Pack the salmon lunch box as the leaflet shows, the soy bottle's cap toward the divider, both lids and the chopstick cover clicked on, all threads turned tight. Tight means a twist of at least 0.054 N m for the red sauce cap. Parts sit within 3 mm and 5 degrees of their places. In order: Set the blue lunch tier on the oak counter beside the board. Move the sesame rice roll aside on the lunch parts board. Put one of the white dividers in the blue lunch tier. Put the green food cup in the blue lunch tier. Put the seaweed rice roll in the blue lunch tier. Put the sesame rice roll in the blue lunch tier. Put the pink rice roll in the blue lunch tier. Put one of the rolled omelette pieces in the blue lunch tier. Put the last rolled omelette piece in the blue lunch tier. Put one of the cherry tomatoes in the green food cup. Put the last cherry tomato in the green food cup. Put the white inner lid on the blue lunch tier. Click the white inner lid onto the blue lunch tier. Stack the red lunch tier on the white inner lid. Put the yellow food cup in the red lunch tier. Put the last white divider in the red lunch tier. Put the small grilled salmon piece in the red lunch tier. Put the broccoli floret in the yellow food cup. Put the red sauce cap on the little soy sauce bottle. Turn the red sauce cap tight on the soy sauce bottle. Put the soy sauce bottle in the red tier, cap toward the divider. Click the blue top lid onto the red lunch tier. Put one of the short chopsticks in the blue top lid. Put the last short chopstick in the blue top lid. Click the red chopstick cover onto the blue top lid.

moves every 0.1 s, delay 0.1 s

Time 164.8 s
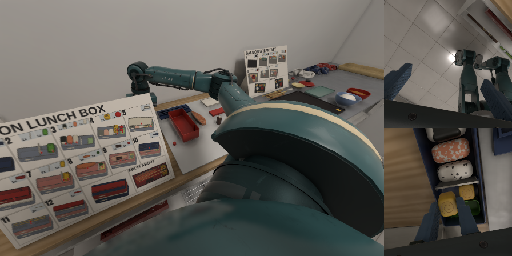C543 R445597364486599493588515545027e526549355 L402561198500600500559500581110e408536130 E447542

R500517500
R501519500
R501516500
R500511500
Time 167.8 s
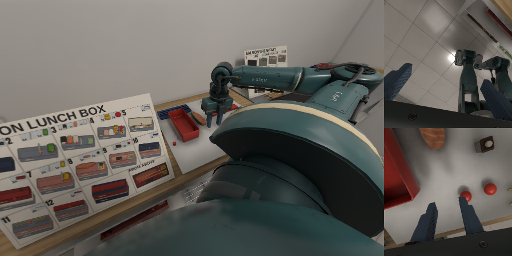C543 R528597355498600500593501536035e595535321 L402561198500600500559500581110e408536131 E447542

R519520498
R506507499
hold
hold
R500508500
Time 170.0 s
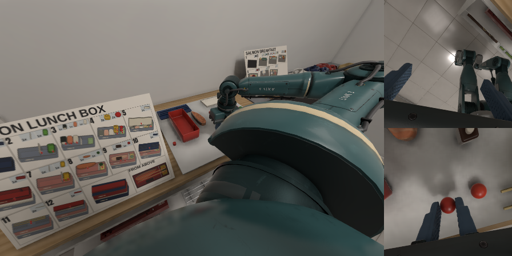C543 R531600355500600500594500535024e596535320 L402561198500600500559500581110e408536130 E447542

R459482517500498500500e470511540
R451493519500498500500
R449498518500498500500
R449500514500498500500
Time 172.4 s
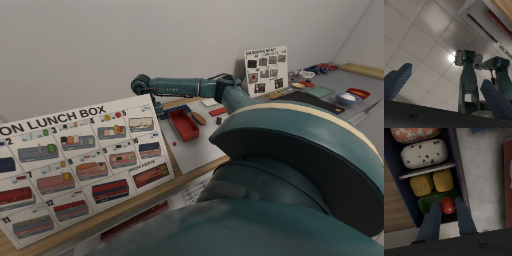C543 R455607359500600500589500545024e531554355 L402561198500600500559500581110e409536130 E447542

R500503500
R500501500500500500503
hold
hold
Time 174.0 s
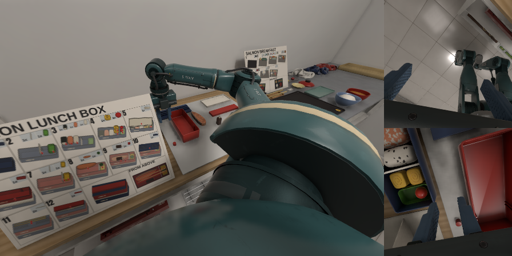C543 R475594365499600500590501543035e549548353 L402561198500600500559500581110e409536130 E447542

R551500512500502500500
R551500509500502500500
R552501505500502499500
R552500502
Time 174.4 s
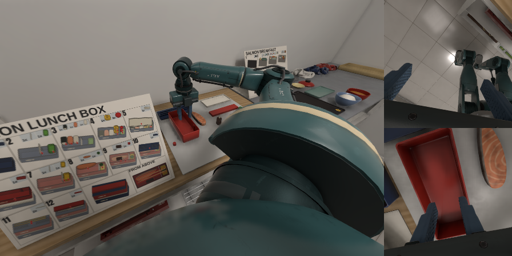C543 R497594369499600500591500540035e569543345 L402561198500600500559500581110e409536130 E447542

R552500498500502500500
R552500494500502500500e540488468
R551500491500502499500e536490466
R551500489500502499500e536490461
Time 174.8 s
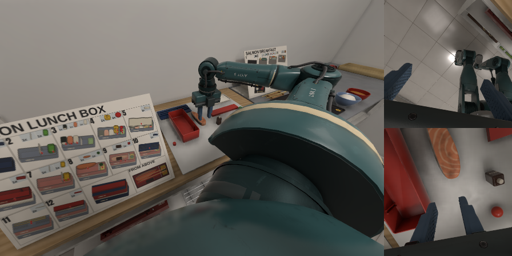C543 R520594367500600501593500538035e587538332 L402561198500600500559500581110e409536130 E447542

R551500487500502500500
R549503486
R540515489500501500500
R530526492500501499500
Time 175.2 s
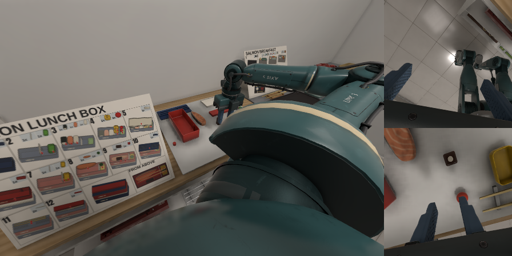C543 R538595362499600501593500536035e597534318 L402561198500600500559500581110e408536130 E447542

R516520496500501499500
R505507499
hold
hold
R500508500
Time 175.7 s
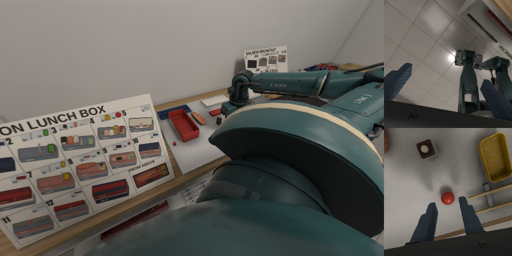C543 R544602361500600501594499535035e600532311 L402561198500600500559500581110e409536130 E447542

R500516499e499505503
R500517499e499504503
R500513500
R500507500
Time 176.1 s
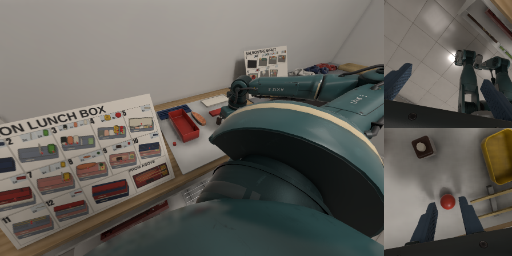C543 R544608360500600501594499535035e600533313 L402561198500600500559500581110e409536130 E447542

hold
hold
R500500500500500500487
hold
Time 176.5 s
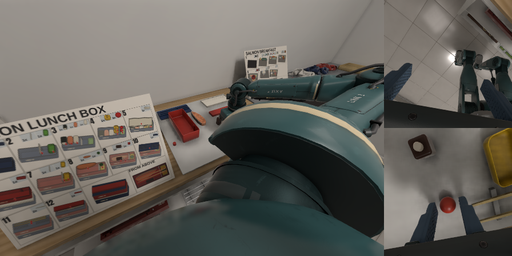C543 R544609360500600501594499535032e599533313 L402561198500600500559500581110e409536130 E447542

hold
hold
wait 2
R500494500
R499486500
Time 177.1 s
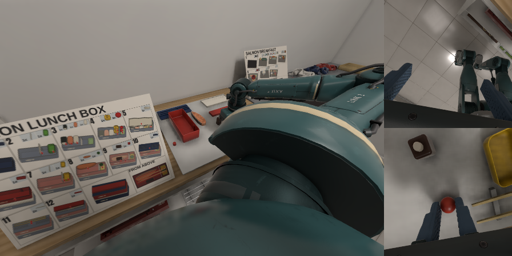C543 R544609360500600501594499535024e600533313 L402561198500600500559500581110e409536130 E447542

R494472501
R486462503
R472468506499499500500e490508521
R459481509499498500500
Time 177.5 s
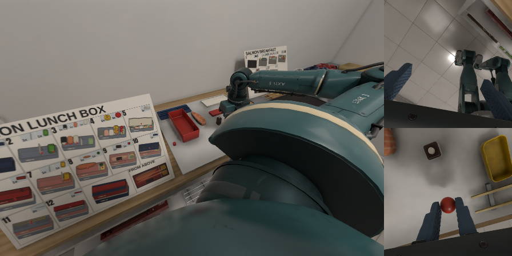C543 R540596362500600501594499535024e598534316 L402561198500600500559500581110e409536130 E447542

R452492511
R450498511500499500500
R450500509500498500500
R450500508
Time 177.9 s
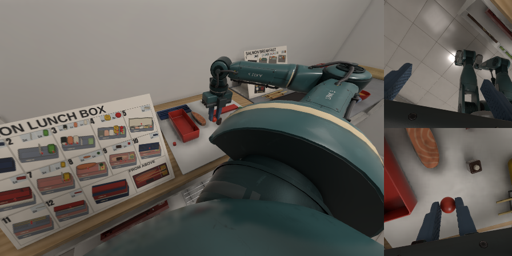C543 R519593366500600500593500538024e585538334 L402561198500600500559500581110e409536130 E447542

R450500506500499500500
R450500503500498500500
R449500500
R449500497501498501500
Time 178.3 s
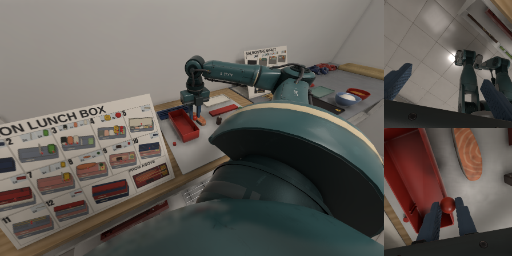C543 R500593368501600500592499540024e571543344 L402561198500600500559500581110e409536130 E447542

R450500494
R450500491500499500500
R451500488500498500500
R451500487e456504509
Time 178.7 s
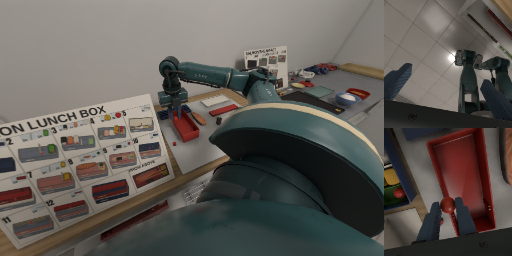C543 R475593364500600500591500542024e547549354 L402561198500600500559500581110e409536130 E447542

R452500486500498500500e456502506
R453501486e456503503
R459511487500499501500e462507500
R469520490500499501500e472509498
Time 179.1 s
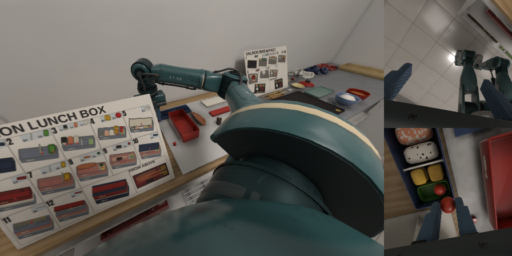C543 R455594358500600500590500544024e528550355 L402562198500600500559500581110e409536130 E447542

R483516495e485504499
Re495500500
hold
hold
